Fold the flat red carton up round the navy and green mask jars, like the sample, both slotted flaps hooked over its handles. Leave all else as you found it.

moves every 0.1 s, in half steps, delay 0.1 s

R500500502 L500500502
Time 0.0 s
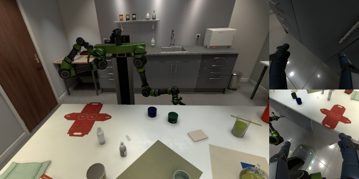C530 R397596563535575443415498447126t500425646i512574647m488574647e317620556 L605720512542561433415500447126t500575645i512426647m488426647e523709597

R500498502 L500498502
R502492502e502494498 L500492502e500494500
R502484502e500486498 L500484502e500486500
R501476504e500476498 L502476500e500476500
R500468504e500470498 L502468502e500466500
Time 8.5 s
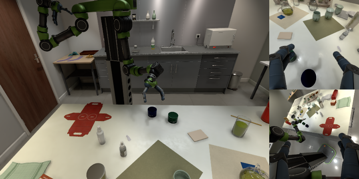C530 R351503550564559451424556468126t500425646i512574647m488574647e295565569 L521627436513567427402499482102t500560646i512441647m488441647e477612543

R484566432535464379500 L489540587520490504500t500497500i500503500m500503500
R488574422542466374500 L489542591520490504500t500497499i500503499m500503499
R488582416548470373500 L488544593520490504500t500499499i500503499m500503499
R489590408554474372500 L486550593522490505500t500488500i500508500m500508500
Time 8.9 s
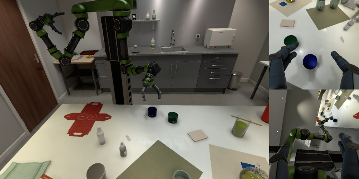C530 R349513538597509476485596475126t500425646i512574647m488574647e330598571 L519634451515575436403499477093t500555645i512445647m488445647e470612551

R492598404560478376500 L487558585522488505500t500499500i500501500m500501500
R496604403565484381500 L493570558521488507500t500502500
R500608403570486388500 L501580524521490507500
R502612404575490397500 L506568503516492504500
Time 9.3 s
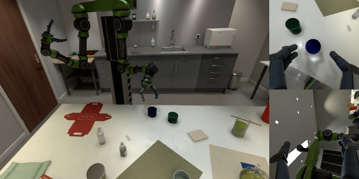C530 R347527523585451480551585509126t500425646i512574647m488574647e363611589 L518645461516583446404499470090t500554646i512446647m488446647e465612556

R504610408576490407500 L507546493
R504584432559492433500 L503524494
R502550464535496462500
hold
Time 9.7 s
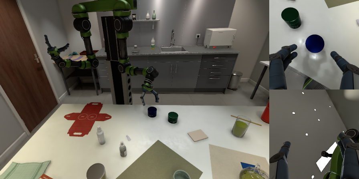C530 R348541510560429463580549536126t500425646i512574647m488574647e377612604 L519651460517585450405500468091t500555646i512446647m488446647e466612555

hold
L500498502
R500498502
hold
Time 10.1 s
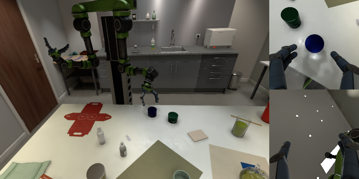C530 R347542509559429461580546537126t500425646i512574647m488574647e377611605 L518651460517585450405500468091t500555646i512446647m488446647e466612555

hold
R501496506 L501496504
hold
hold
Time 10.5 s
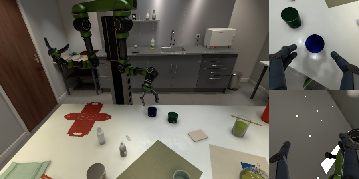C530 R347541510559429461580547537126t500425646i512574647m488574647e377611605 L519651460517585450405500468091t500555646i512446647m488446647e466612555

hold
hold
R501534474525496475500t500507500i500493500m500493500 L506532481t500495500i500505500m500505500
R503572446549494450500t500512500i500488500m500488500 L511562461
R505604424569492430500t500511500i500489500m500489500 L512578453i500505500m500505500
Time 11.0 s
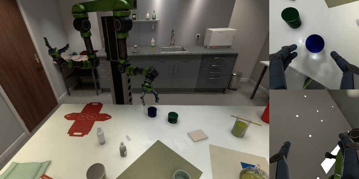C530 R347543508555428458583540540123t500429646i512569647m488569647e379611609 L519653459517585450405500468087t500552646i512448647m488448647e467612554

R508618418578490427500t500511499i500490499m500490499 L513572457t500495500i500505500m500505500
R510622419580490427500t500511500i500489500m500489500 L510554471t500495500i500505500m500505500
R510624423579492429500t500511500i500489500m500489500 L506534481t500495500i500505500m500505500
R511626431579494431500t500512500i500488500m500488500 L503516490t500495500i500505500m500505500
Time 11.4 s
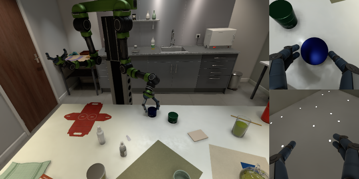C530 R347562493529434431585486550094t500444646i512555647m488555647e381609619 L521664452517585450405500468075t500547646i512454647m488454647e471612550

R514630439581496434500t500511500i500489500m500489500 L500506496t500495500i500505500m500505500
R520632456583500436500t500511500i500489500m500489500 Lt500495500i500505500m500505500
R528636473583502436500t500512500i500488500m500488500 Lt500495500i500505500m500505500
R533638496582504438500t500512500i500488500m500488500 Lt500501500i500505500m500501500
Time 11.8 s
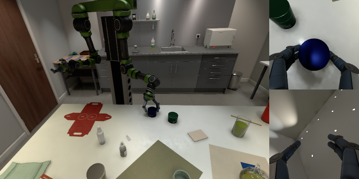C530 R349583483510462408569437534067t500457646i512542647m488542647e378608622 L521665451517585450405500468066t500542646i512459647m488459647e472612549

R534640514582508440500t500512500i500488500m500488500 L500496502t500496500i500503500m500503500
R538642535582510442500t500512500i500488500m500488500 L500484502t500487498i500509499m500510499
R540642551582512444500t500512500i500488500m500488500 L500468502t500477496i500514498m500516498
R544640568579516447500t500506498i500495499m500495499 L500448502t500477495i500517497m500518497
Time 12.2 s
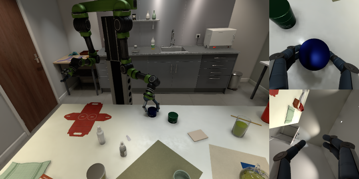C530 R354606485500503400543410497038t500472646i512527647m488527647e375608623 L521665451517585450405500468063t500540645i512461647m488459647e472612549

R546638580579518451500t500503500i500497500m500497500 L500436504t500477495i500519497m500520497
R549636593578520457500t500505499i500496499m500496499 L500428504
R550634603577520461500t500513496i500490497m500490497 L500428504
R551632611579520468500t500502499i500498499m500498499 L500446502
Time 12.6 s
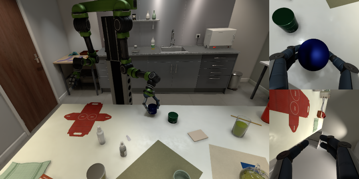C530 R362629497496544410515412456025t500479645i512521646m488521646e373608623 L521655451517585450405500468062t500539645i512461647m488459647e472612549

R547624611576520473500t500497501i500501501m500501501
R534588583555514483500
R518550549531508492500
hold
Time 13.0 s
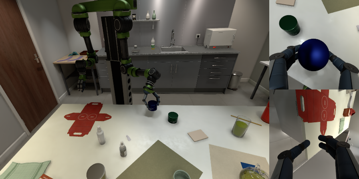C530 R369649514497575434497433425024t500479645i512520647m488520647e372608623 L521650451517585450405500468062t500539645i512461647m488459647e472612549

hold
R500500504502500498500
hold
hold
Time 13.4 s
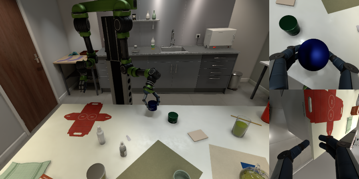C530 R369650514497576435497435424025t500479645i512521647m488521647e372609623 L521650451517585450405500468062t500539645i512461647m488459647e472612549

hold
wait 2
R498502500 L498498502
hold
hold
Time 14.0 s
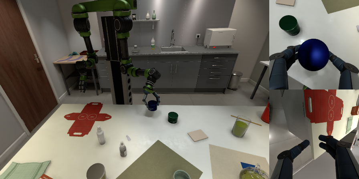C530 R369650514497576435497435424025t500479645i512521647m488521647e372609622 L521650451517585450405500468062t500539645i512461647m488459647e472612549

hold
hold
L449498504500510500500
L397498503500518500500
L354498504500526500500
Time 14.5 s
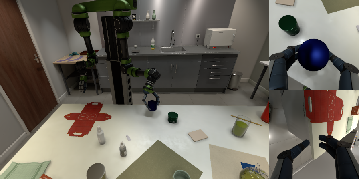C530 R369650514497576435497435424025t500479645i512521647m488521647e372609622 L518650451516585450404500471062t500539645i512461647m488459647e470612551

L340498504500528500500
L338498506500530502500
L338500506500530502500
L338500506500532502500
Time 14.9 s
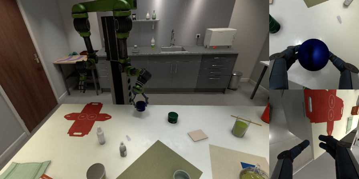C530 R369650514497576435496435424025t500479645i512521647m488521647e372609622 L492650451508585448401500485062t500539645i512461647m488459647e466611560

L338500506500532502500
L338500504500530502500
L336500504500530502500
L336500504500530502500
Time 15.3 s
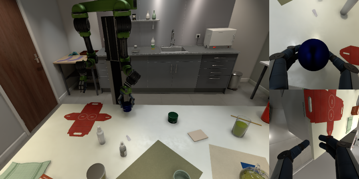C530 R369650514497576435497435424025t500479645i512521647m488521647e372609622 L467651452499585448400500502062t500539645i512461647m488459647e469611565

L336500504500532502500
L336500504500532502500
L337500502500530502500
L336500504498530502500
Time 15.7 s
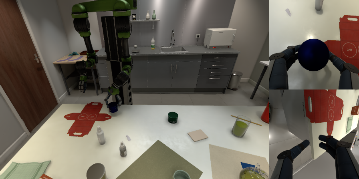C530 R369650514497576435497435424025t500479645i512521647m488521647e372609622 L440651453491585449402500519062t500539645i512461647m488459647e473611562

L336500504498530502500
L336500504500530502500
L335498501500532502500
L335500501500532502500
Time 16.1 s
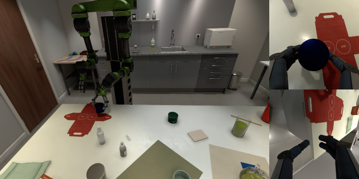C530 R369650514497576435497435424025t500479645i512521647m488521647e372609622 L414652453482585451406500534062t500539645i512461647m488459647e472612553

L340508502500532502500
L367540503500530502500
L399572501500528502500
L441576503500520502500
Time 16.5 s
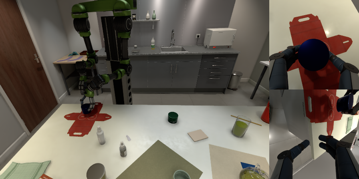C530 R369650514497576435496435424025t500479645i512521647m488521647e372609622 L388657454473585455414500551062t500539645i512461647m488459647e466612542

L472558500
L492532501
hold
L500504500500502500500
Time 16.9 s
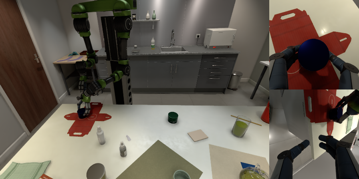C530 R369650514497576435496435424025t500479645i512521647m488521647e372609622 L384665454471585456417500555062t500539645i512461647m488459647e464611540

hold
hold
hold
L502498502
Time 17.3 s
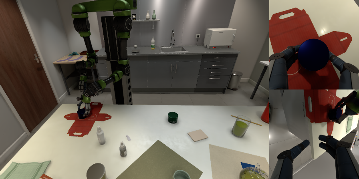C530 R369650514497576435496435424025t500479645i512521647m488521647e372609622 L384665454470585456417500556062t500539645i512461647m488459647e464611539

hold
L504498502
hold
hold
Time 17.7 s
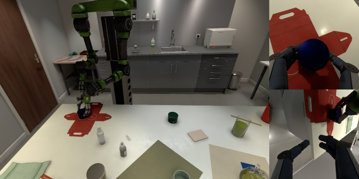C530 R369650514497576435496435424025t500479645i512521647m488521647e372609622 L384665454470585456417500556062t500539645i512461647m488459647e464611539

hold
Lt500483497i500514498m500515498
Lt500494500i500505500m500505500
Lt500501500i500499500m500499500
Lt500502500i500498500m500498500
Lt500503500i500497500m500497500
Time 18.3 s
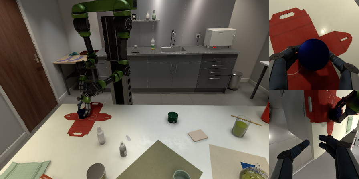C530 R369650514497576435496435424025t500479645i512521647m488521647e372609622 L384665454470585456417500556065t500541645i512459647m488458647e464611539

Lt500503500i500496500m500496500
Lt500512500i500488500m500488500
Lt500512500m500490500
hold
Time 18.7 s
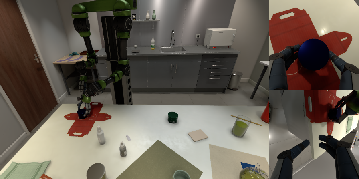C530 R369650514497576435496435424025t500479645i512521647m488521647e372609622 L384665454470585456417500556080t500549645i512452647m488450647e464611539

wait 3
Li500499500
hold
L503492504
L515460522
